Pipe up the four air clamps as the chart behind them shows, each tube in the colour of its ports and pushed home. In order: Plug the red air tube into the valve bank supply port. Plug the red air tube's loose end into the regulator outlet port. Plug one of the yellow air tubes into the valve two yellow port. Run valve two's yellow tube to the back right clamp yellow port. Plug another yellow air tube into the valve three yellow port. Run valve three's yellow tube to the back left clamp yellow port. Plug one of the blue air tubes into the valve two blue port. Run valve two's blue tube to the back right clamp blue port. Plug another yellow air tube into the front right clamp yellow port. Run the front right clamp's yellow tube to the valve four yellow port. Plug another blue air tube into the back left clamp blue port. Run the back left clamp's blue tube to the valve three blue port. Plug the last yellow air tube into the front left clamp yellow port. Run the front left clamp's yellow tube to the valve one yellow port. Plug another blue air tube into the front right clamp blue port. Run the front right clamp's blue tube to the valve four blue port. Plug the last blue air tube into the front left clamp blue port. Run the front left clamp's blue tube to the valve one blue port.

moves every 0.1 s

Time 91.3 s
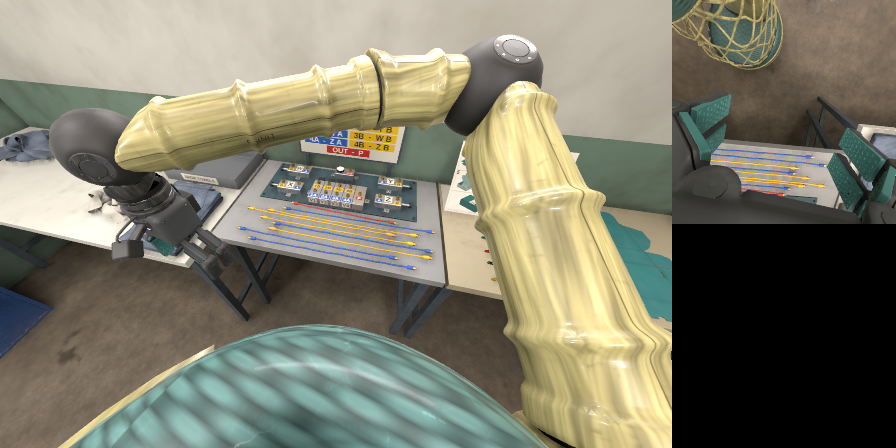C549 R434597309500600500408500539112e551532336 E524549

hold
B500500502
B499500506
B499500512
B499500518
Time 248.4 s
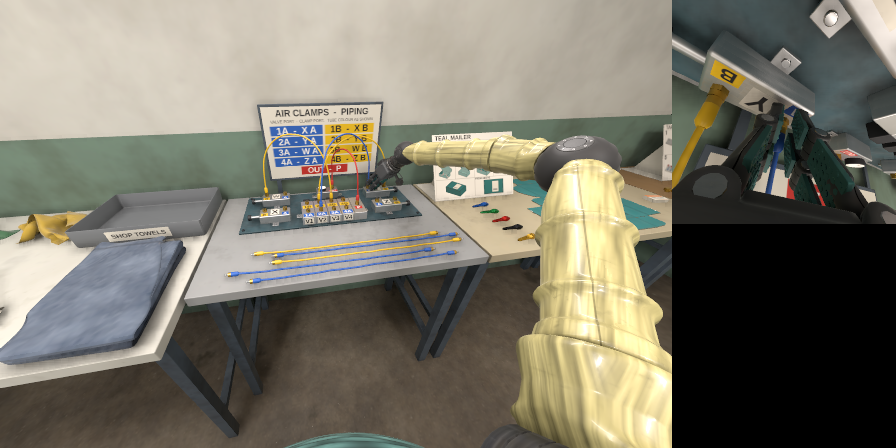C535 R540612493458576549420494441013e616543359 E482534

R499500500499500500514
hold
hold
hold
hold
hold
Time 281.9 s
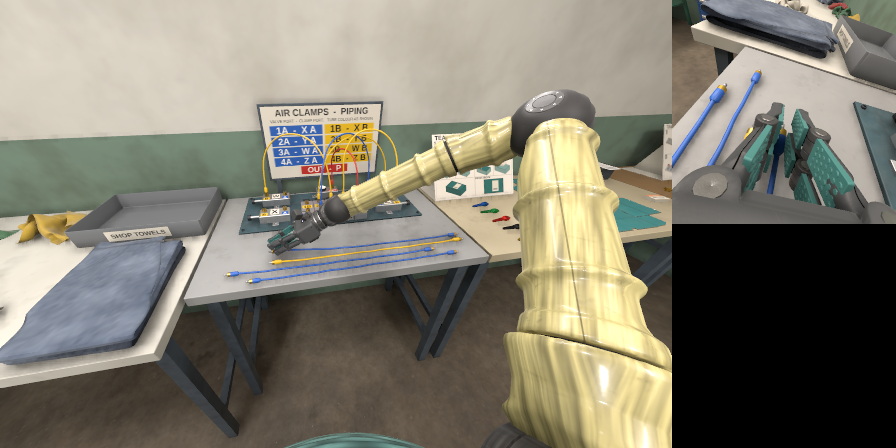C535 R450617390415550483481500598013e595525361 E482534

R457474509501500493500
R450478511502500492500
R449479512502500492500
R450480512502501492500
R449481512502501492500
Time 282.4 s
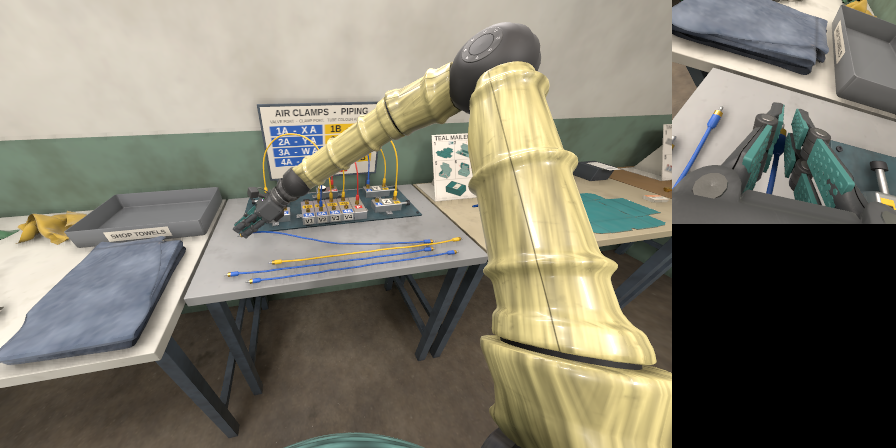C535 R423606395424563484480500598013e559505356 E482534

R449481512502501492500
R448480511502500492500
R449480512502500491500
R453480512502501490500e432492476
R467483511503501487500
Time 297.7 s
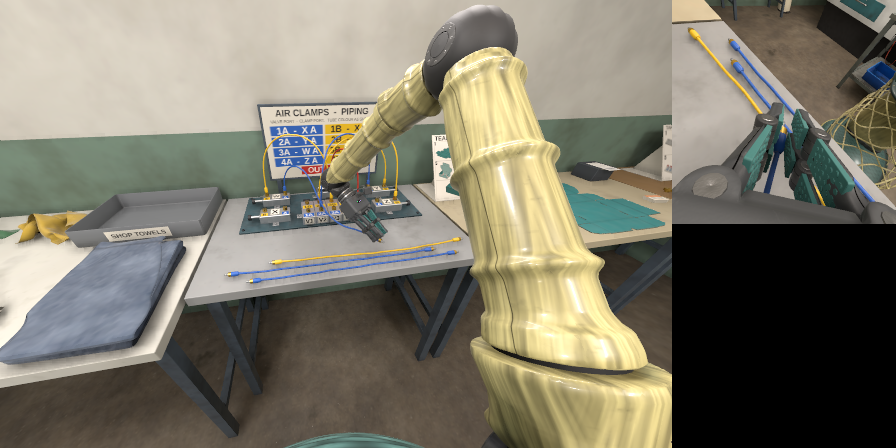C535 R533613400562562452439500421013e548501353 E482534

R502479499512501515500
R502481499512501515500
R502482499512501515500
R502482499512501515500
R502482499513501515500e545484473
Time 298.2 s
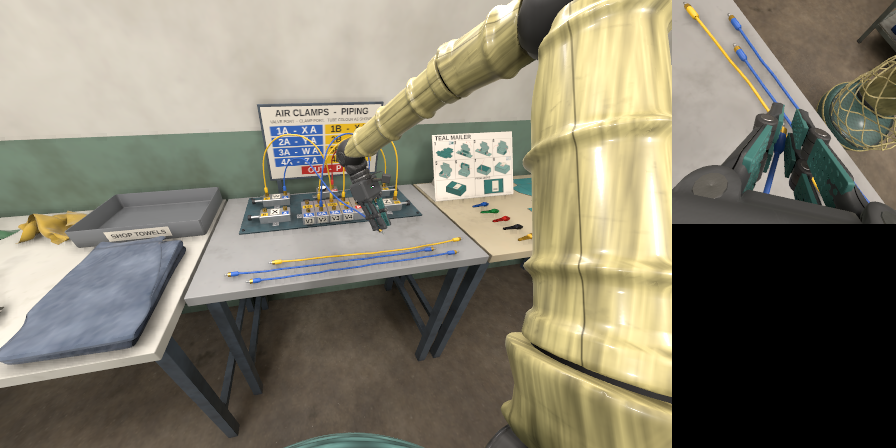C535 R534603399540586468437500422013e569488339 E482534

R501483499513501515500e546488473
R501483499512501515500e544491473
R501484500512500514500e544494472
R502484500512500514500e545496472
R501484499512501515500
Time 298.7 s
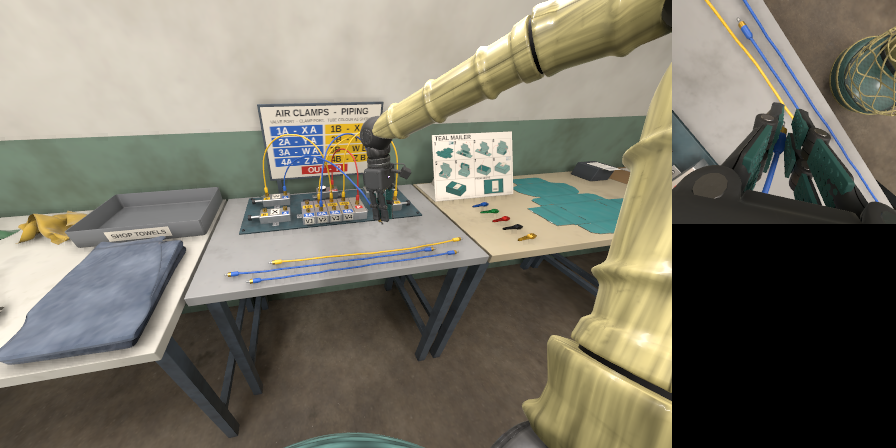C535 R535594399513599489436500423013e594483324 E482534

R501484499513501515500
R500485500513501514500
R499486502512501514500
R496489507512501514500
R492494515513501515500e532515490
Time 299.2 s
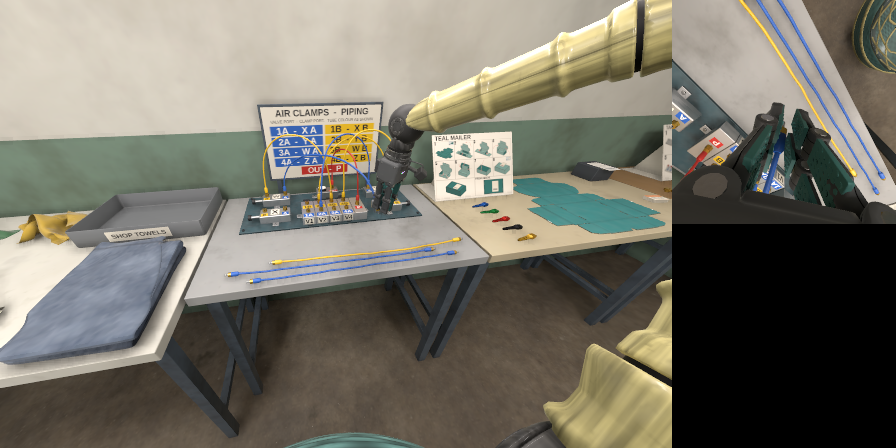C534 R534586401486598513435500424013e615485311 E482534

R486499523513501514500e523516500
R481504531513502514500e513515509
R476506538512502513500e501512518
R474506543510502510500e488509526
R471507545506503506500e477506532
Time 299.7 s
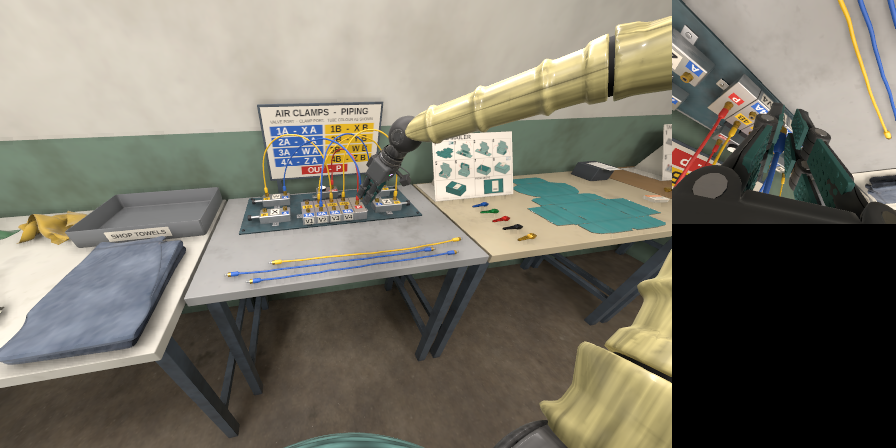C535 R522588420465588532432500426013e619492318 E482534

R469507545503503503500e468505537
R468509544502502501500e463506537
R468513540e462508536
R468515535e464510534
R470516530e468510530
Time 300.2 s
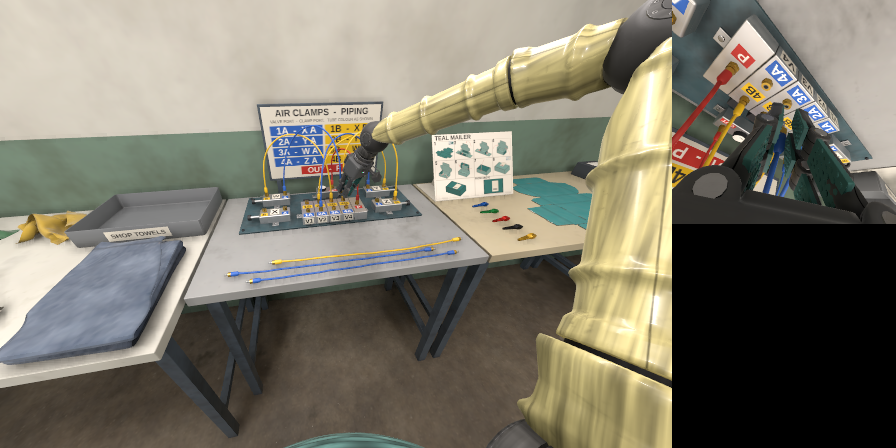C535 R505595442465587534431500428013e600497337 E482534

R478512521e476509521
R489506509e489504510
Re497501502
hold
hold
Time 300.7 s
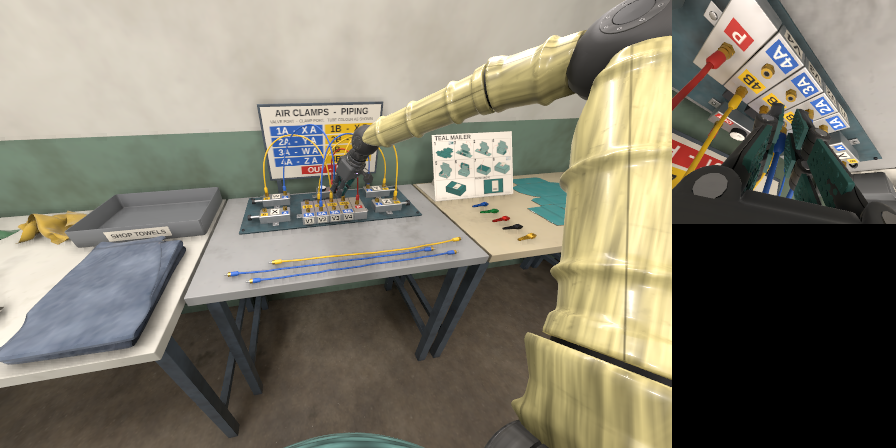C535 R500597446464587535431500428013e594499342 E482534

hold
hold
R500498500
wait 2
R499500499
hold
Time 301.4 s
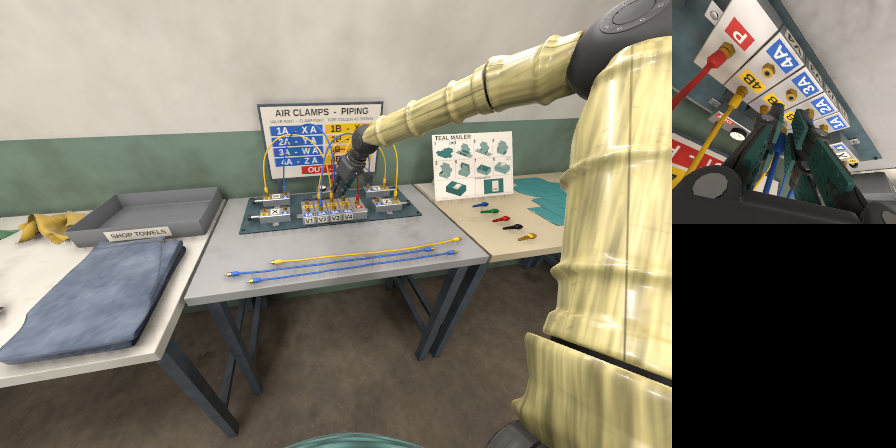C535 R500597446465587535431500428013e594499342 E482534

R499502499
R499513498
R499524497500500501500
R499526498
R500520498500500501500
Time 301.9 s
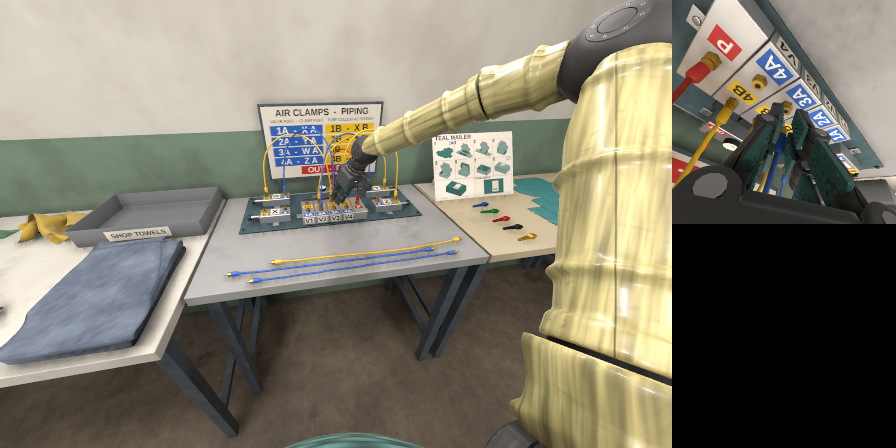C535 R500605445464587535431500428013e593501345 E482534

R500513499
R499509499e501505505
R499506499
R500504500
R500504500
